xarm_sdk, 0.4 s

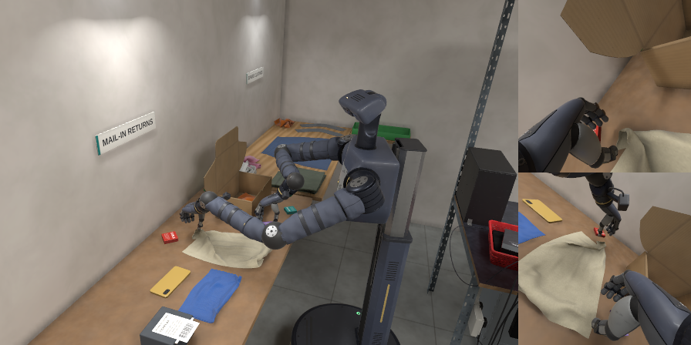R 411 -16 891, 2 9 -100, 99 -15 0, 45, tips 15 17 124, 21 77 126, 4 77 125, -12 78 122, -27 79 109. L 715 28 878, 13 -12 -98, -72 67 -17, 45, tips 15 -17 125, 21 -77 125, 4 -77 125, -12 -77 122, -28 -80 109. Base. Camera 305 1367 1742, 10 -91 -41, -99 -12 3
right.set_servo_cartesian([410.9, -15.6, 890.9, 179.9, -5.2, 81.5])
right.set_gripper_position(399)
right.move_thumb(14.8, 17.0, 124.4)
right.move_index(20.7, 77.1, 125.7)
right.move_middle(4.0, 76.9, 125.3)
right.move_ring(-12.5, 77.6, 121.5)
right.move_little(-27.4, 79.3, 109.4)
left.set_servo_cartesian([715.3, 28.4, 877.6, -170.0, -0.2, -132.7])
left.set_gripper_position(399)
left.move_thumb(15.3, -16.6, 124.5)
left.move_index(21.2, -76.7, 125.2)
left.move_middle(3.8, -76.7, 125.2)
left.move_ring(-12.3, -77.1, 121.7)
left.move_little(-27.7, -79.5, 109.0)
base.move(0.0, 0.0, 0.0)

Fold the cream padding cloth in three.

right.set_servo_cartesian([448.9, -11.7, 912.5, 179.6, -3.8, 87.2])
right.set_gripper_position(397)
right.move_thumb(14.6, 17.1, 124.4)
right.move_index(20.6, 77.2, 125.2)
right.move_middle(4.0, 77.0, 125.2)
right.move_ring(-12.4, 77.7, 121.5)
right.move_little(-28.0, 79.9, 109.1)
left.set_servo_cartesian([712.7, 61.7, 895.6, -172.2, -0.4, -125.4])
left.set_gripper_position(397)
left.move_thumb(15.3, -15.9, 124.5)
left.move_index(21.3, -75.9, 125.9)
left.move_ring(-12.3, -77.2, 121.6)
left.move_little(-27.6, -79.6, 108.9)
